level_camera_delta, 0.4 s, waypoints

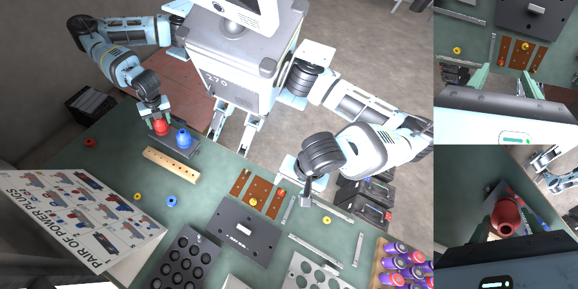R -215 676 526, 0 100 0, 91 0 42, 65. L 236 580 219, -1 100 1, -86 -1 51, 68. Base. Camera 754, 3 85 53, 100 -3 0

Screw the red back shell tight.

R500500500500504500488 L500500500 B500500500
